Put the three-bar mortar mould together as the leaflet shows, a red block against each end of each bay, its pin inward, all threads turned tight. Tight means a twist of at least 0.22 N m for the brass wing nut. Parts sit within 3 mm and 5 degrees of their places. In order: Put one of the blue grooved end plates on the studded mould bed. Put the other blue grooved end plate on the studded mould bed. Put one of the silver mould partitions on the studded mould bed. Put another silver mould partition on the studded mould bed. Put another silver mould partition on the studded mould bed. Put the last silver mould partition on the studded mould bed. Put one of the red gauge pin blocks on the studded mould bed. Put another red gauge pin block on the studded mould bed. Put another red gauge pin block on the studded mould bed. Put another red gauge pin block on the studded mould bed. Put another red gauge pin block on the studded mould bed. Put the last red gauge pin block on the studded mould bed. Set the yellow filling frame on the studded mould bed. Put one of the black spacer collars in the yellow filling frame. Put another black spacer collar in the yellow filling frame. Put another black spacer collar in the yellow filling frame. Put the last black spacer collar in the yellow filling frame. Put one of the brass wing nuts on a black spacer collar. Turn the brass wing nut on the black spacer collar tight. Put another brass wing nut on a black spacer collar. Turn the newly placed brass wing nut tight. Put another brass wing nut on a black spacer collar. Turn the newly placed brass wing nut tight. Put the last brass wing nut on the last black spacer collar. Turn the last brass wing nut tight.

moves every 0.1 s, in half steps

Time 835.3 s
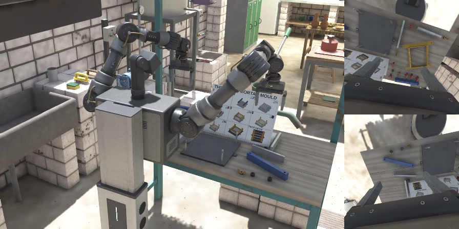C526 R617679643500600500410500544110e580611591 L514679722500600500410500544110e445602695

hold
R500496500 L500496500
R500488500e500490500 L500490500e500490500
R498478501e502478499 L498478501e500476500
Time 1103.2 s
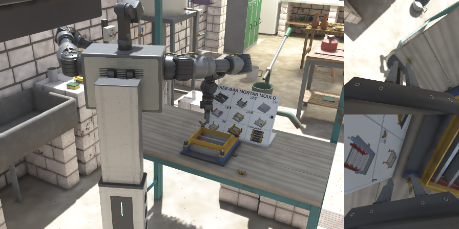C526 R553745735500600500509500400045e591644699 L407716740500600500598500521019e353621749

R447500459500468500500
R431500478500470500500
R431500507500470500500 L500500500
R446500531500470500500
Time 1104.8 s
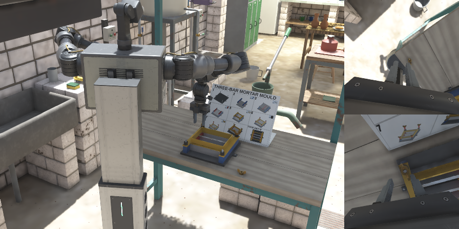C526 R542745727500600501583500444045e588643703 L407717740500600500598500521019e354621749

R537510515498470501500
R528512511500470500500
R514512504
R504508501500494500500
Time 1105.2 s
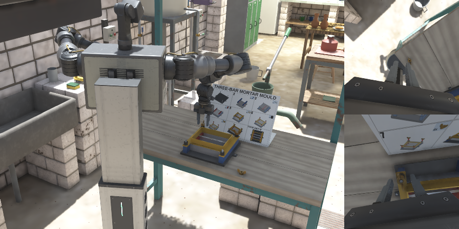C526 R548747730500600500592500460045e590643701 L407716740500600500598500521019e354621749

R498504501
hold
hold
hold
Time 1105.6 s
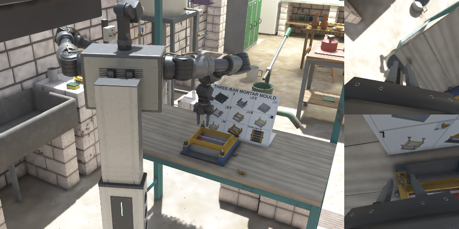C526 R548748730500600500592500460045e589644701 L407717740500600500598500521019e354621749

R500498500500500500495
hold
hold
R500500500500500500495
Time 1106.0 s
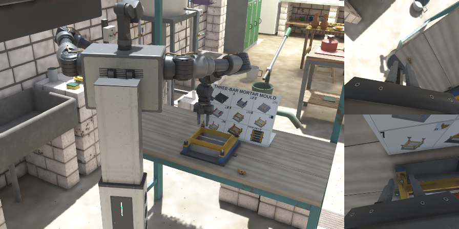C526 R548748730500600500592500461040e589643701 L407717740500600500598500521019e354621749

hold
R500500500500500500495
R500500500
R500500500500500500495
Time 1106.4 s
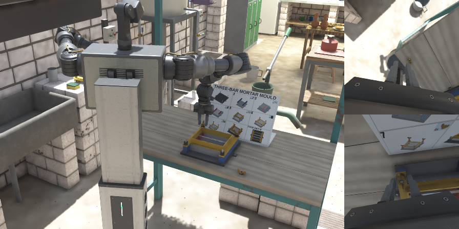C526 R548748730500600500592500461027e589644702 L407717740500600500598500521019e354621749

hold
R500500500500500500495
hold
R500500500502500499495
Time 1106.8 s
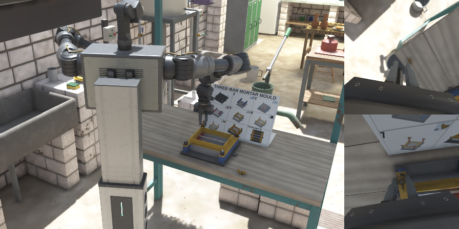C526 R548748730500600500592500461021e589644701 L407717740500600500598500521019e354621749

hold
R500500500500500500495
R500500500500506500500
R500500500500540500500e499498502
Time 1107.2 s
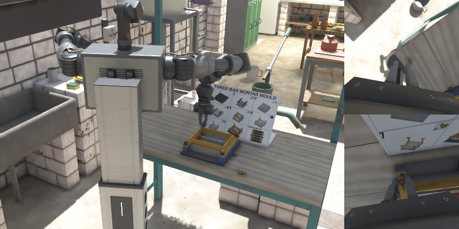C526 R548748730500600500591500459021e590644701 L407717740500600500598500521019e354621749

R500500500500578500500
R500500500500596500500
R500500500500600500500
R500500500500602500500
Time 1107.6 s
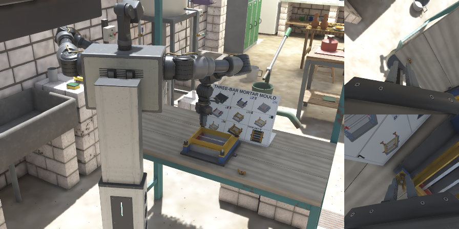C526 R548748730500600500542500409021e590645701 L407717740500600500598500521019e354621749

R500500500500602500500e499506498
R500500500500600500500
R498500501500602500500
R498500501500602500500
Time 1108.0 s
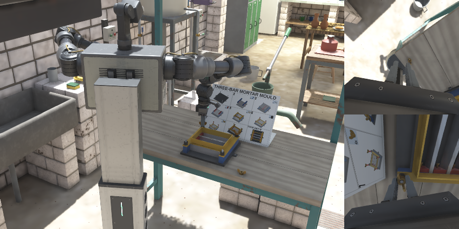C526 R548748730500600500479500402021e590647700 L407717740500600500598500521019e354621749

R500500500500598500500e503506495
R500500500500584500505
R500500500500570500505
R500500500500564500500
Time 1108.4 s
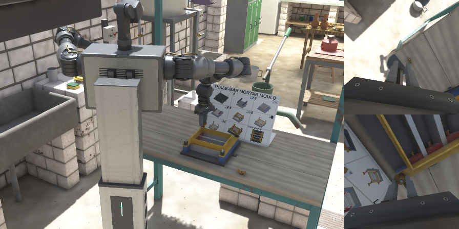C526 R548748730500600500423500436021e590648699 L407717740500600500598500521019e354621749

R500500500500560500500
R500500500500538500500
hold
R500500500500506500500
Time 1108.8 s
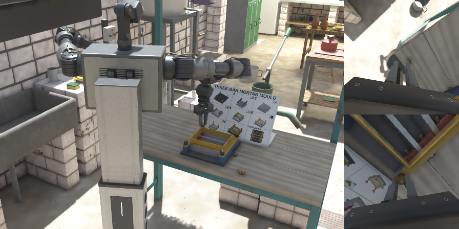C526 R548748730500600500412500453021e591649698 L407717740500600500598500521019e354621749

hold
hold
R500500500500504500515
hold
hold
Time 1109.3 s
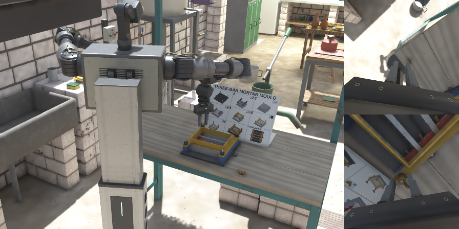C526 R548748730500600500411500454032e591649698 L407717740500600500598500521019e354621749

hold
R500488500e502486501
R500466500
R503442495
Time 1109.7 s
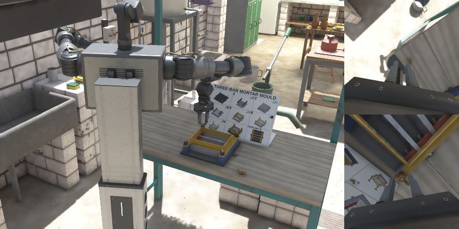C526 R548743730500600500411500455036e591647698 L407717740500600500598500521019e354621749

R508424485500496500500
R522428467500490500500
R539450439500484500500
R551472422500480500500
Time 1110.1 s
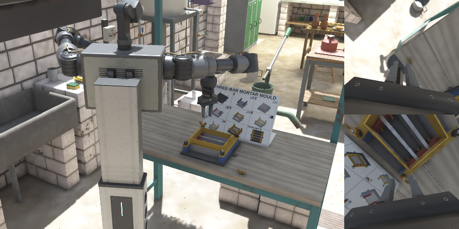C526 R554731721500600500415500447036e597639690 L407717740500600500598500521019e354621749

R557486414500476500500
R558494411498476501500
R556502412498476501500
R556508412500476500500 L498500501
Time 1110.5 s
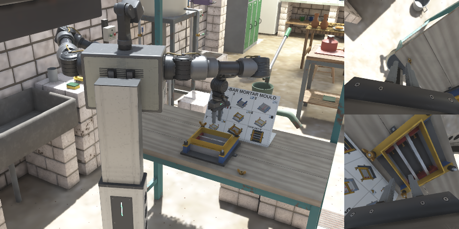C526 R566730702500600500426500433036e605637667 L407717740500600500598500521019e354621749

R555510414500476500500
R554514412500476500500
R555518414500476500500
R557522414499476498500
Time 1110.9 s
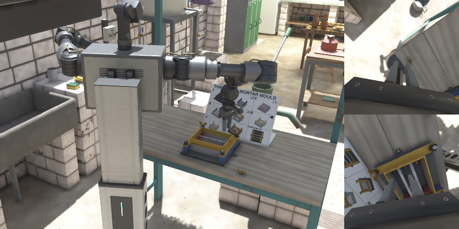C526 R578733684500600500438500421036e608635643 L407716740500600500598500521019e353621749

R555524414499476498500e488486396
R552528419500478500500e486488404
R548534426500480500500e485490423
R541536439500482500500e490490449
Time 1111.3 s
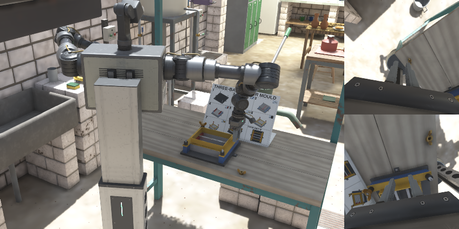C526 R587739670500600500450500414036e605632624 L407716740500600500598500521019e353621749

R528538457500488500500e494494477
R516530477500494500500e498500492
hold
hold
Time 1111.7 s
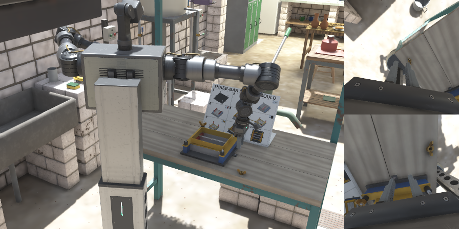C526 R591745663500600500455500411036e604632621 L407717740500600500598500521019e353621749

R498498499
hold
hold
hold
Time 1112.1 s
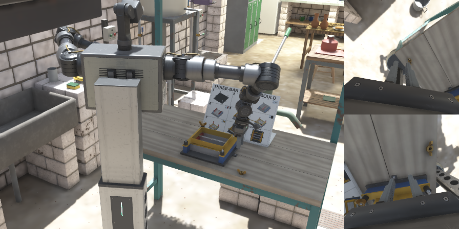C526 R591745663500600500455500411036e604632621 L407716740500600500598500521019e354621749

R501500502 B496500497
B483500490
B468501481
B459501475
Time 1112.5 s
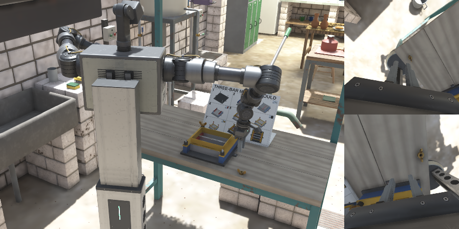C526 R591745654500600499452499412036e603632610 L409717736500600499598500519019e356621745

R499498482 B459501476
B468500483
R500500506 B484500492
R500500521
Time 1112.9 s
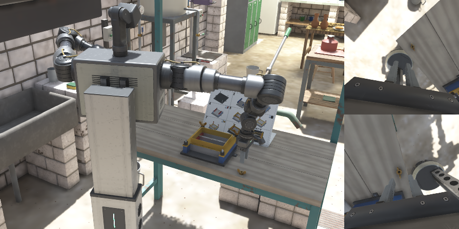C526 R590744629500600501447501415036e599632587 L412716720500600501599500513019e360621736

hold
hold
hold
hold
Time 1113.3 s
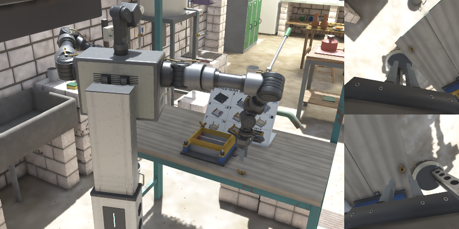C526 R590745632500600500448500415036e600632588 L413717723500600500599500513019e360621736

hold
hold
hold
hold
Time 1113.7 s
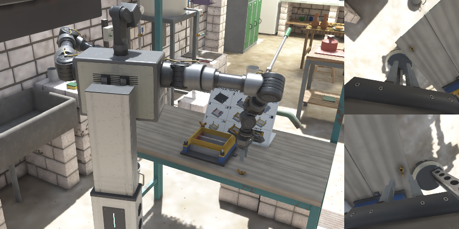C526 R590745632500600500448500415036e600632588 L413717723500600500599500513019e360621736

hold
R501514496
R501528498
R502534501
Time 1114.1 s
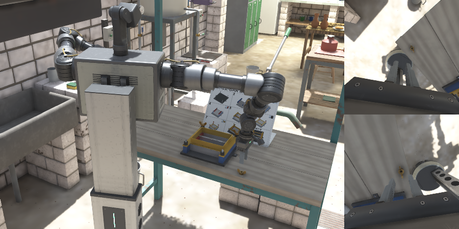C526 R590748631500600500448500415036e601633590 L412716722500600500599500513019e360621736

R501530504
R501518502
hold
hold
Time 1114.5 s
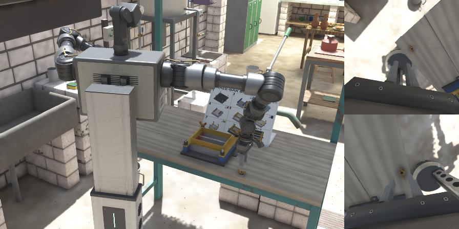C526 R591752632500600500448500415036e602634594 L413717723500600500599500513019e360621736

hold
hold
R499516502
R499532502500498500500e513506540
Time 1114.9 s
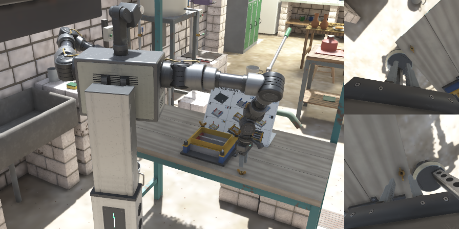C526 R590754632500600500448500415036e602634595 L413717723500600500599500513019e360621736

R499546502e513512554
R498554501
R501552502
R499542498
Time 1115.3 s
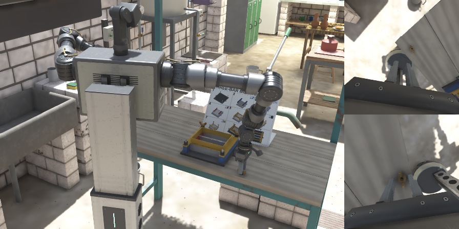C526 R590764632500600500448500414036e604638606 L413717723500600500599500513019e360621736

R499524498
hold
R500500500
hold
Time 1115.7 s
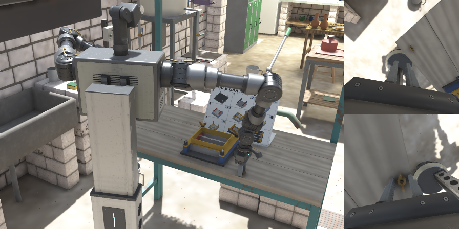C526 R590766632500600500448500414036e605640609 L413717723500600500599500513019e360621736

hold
R500500500500500500464
hold
hold
hold
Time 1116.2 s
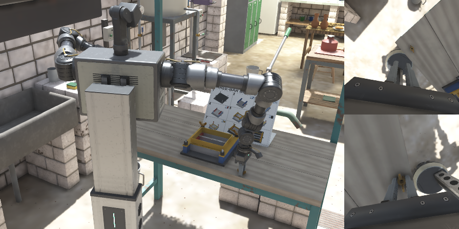C526 R590766632500600500448500414021e605640609 L413717723500600500599500513019e360621736

hold
hold
R500490500
R500474500
R498454501
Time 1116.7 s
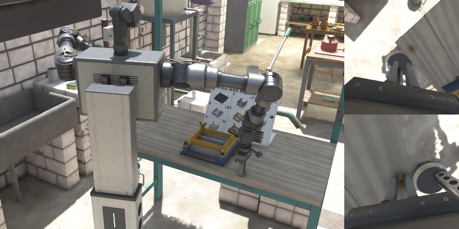C526 R590764632500600500448500414020e604638606 L413717723500600500599500513019e360621736

R494436502500496500500
R484428509500480500500e492466457 Le502500499
R469428523500454500500
R455440533500436500500
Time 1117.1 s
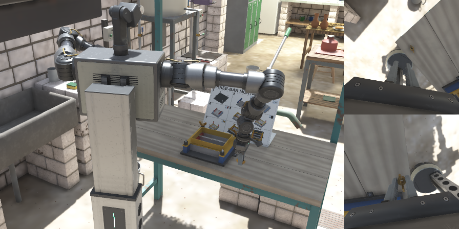C526 R587750634500600500462500407020e603632598 L413716723500600500599500513019e360621736

R449456539500428500500
R448470537500426500500
R448480537500428500500
R448484535500428500500
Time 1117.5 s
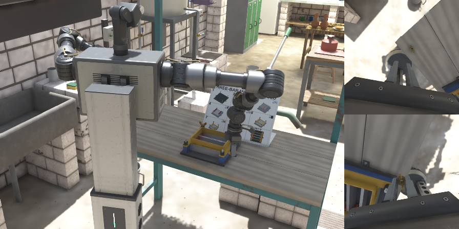C526 R576743642500600501514501401020e604633602 L413717723500600500599500513019e360621736

R448486537500428500500
R448490537500426500500
R448492537500426500500
R448492535500428500500
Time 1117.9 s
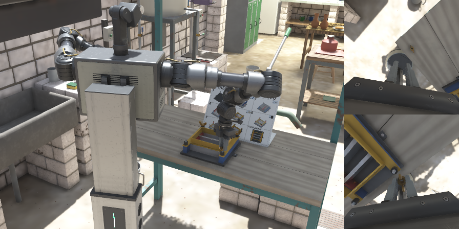C526 R567741648500600501557501418020e605639614 L413716723500600500599500513019e360621736

R449494535498430501500
R449496535500428500500
R449498535500428500500e489526588
R448498537500428500500
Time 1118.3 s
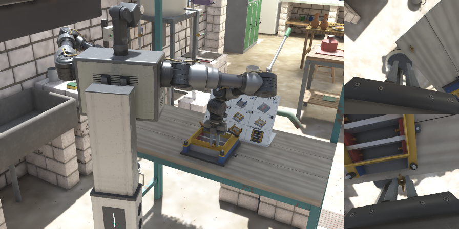C526 R555739657500600500593500464020e604645630 L413717723500600500599500513019e360621736

R450498537500428500500
R448500535500428500500
R448502535500428500500e469514598
R448502535500430500500e462496608
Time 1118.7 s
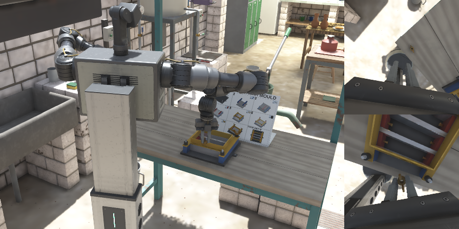C526 R544740664500600500599500516020e599650650 L413716723500600500599500513019e360621736

R450502537500428500500e459494601
R448502535500428500500e455498593
R449502535500428500500e451498586
R449504535500428500500e451504578
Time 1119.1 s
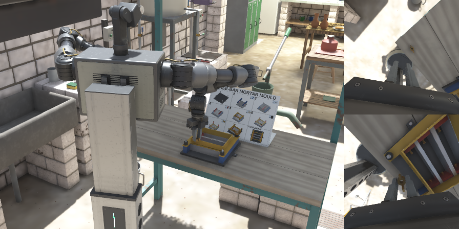C526 R535740671500600500581500559020e590649671 L413717723500600500599500513019e360621736

R449506535500428500500e451508570
R449506535500432500500
R453508532501436502500e451500555
R465508524501450502500e460488544
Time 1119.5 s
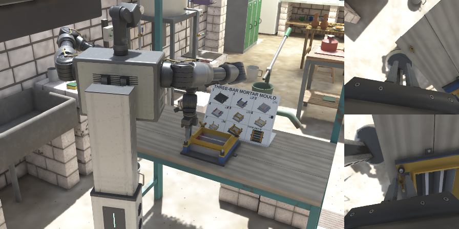C526 R524741678500600500542500591020e579650684 L413717723500600500599500513019e360621736

R485504513e479488522
R496500501500494500500e493498506
hold
hold
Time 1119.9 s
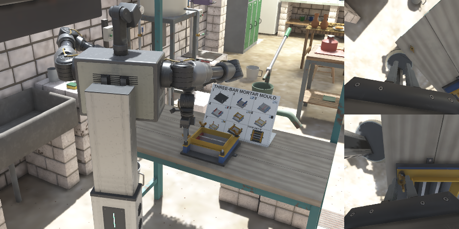C526 R521742681500600500526500597020e577649687 L412717723500600500599500513019e360621736

hold
hold
R498506501
R500510500
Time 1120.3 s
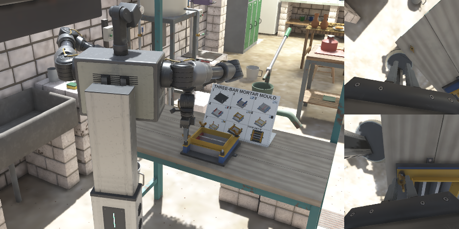C526 R521743681500600500526500597020e577649687 L412717723500600500599500513019e360621736

R500514500
R500512500
R500512500
R500510500
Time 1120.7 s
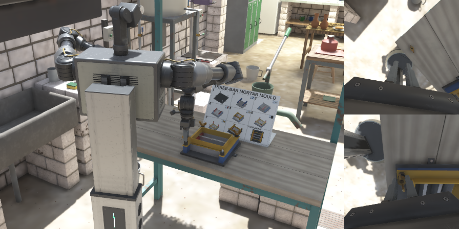C526 R521745681500600500526500597020e577651687 L413717723500600500599500513019e360621736

R500508500
R500504500502508499500
R501502502500546500500
R501502502500588500500
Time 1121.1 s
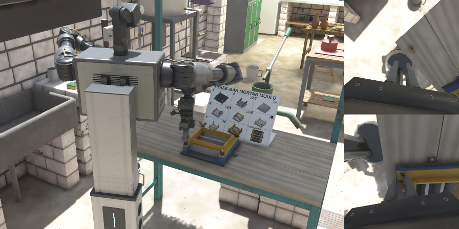C526 R521746681500600500538500592020e577652686 L412716723500600500599500513019e360621736

R501502502500610500500e498500501
R500502500500616500500
R500502500500616500500
R500502500500616500500
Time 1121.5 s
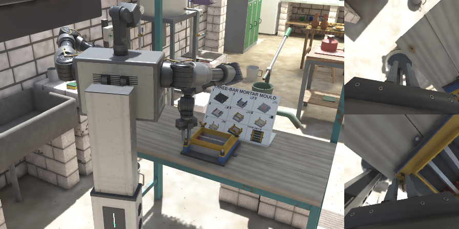C526 R521746681500600500589500546020e577653686 L412717723500600500599500513019e360621736

R500502500500616500500e497498503
R500502500500608500500
R500502500500570500500
hold
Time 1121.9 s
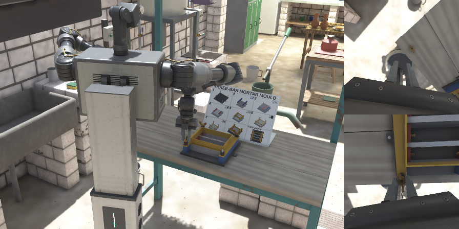C526 R521746681500600500594500467020e577652686 L412717723500600500599500513019e360621736

hold
hold
R498502501500500500525
hold
hold
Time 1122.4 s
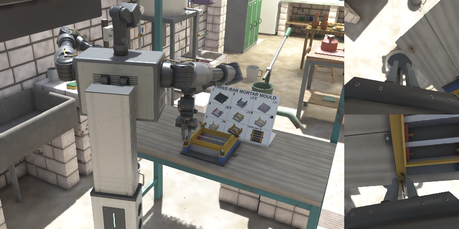C526 R521747681500600500594500465029e577652686 L413717723500600500599500513019e360621736

hold
R500500500
hold
R499492498500494500500
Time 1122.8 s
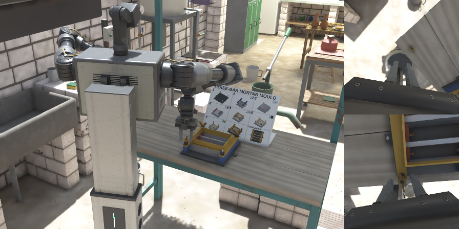C526 R521747681500600500594500465045e577653686 L412717723500600500599500513019e360621736

R496482495500482500500
R484480481500472500500
R467488464500468500500
R453496465500468500500
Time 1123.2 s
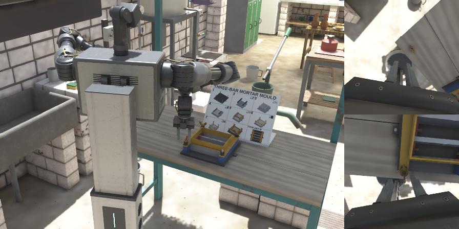C526 R518744677500600500598500482045e573652690 L413716723500600500599500513019e360621736

R446500486500468500500e428506555
R453500517500470500500e439488548
R469500544500470500500
R493500556500468500500
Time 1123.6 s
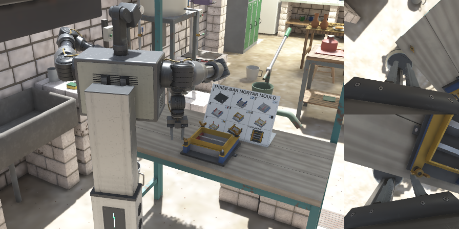C526 R508744680500600500600500507046e561652699 L412717723500600500599500513019e360621736

R519500553500468500500
R542500530500468500500
R556500499500470500500
R555500468500470500500
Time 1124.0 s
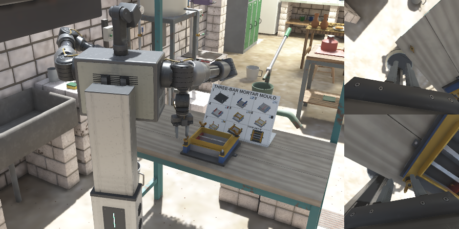C526 R517744684500600500596500529045e570649693 L412717723500600500599500513019e360621736

R542502443500468500500
R518502431500468500500
R489500432500470500500e480514516
R464500454500470500500e444514545
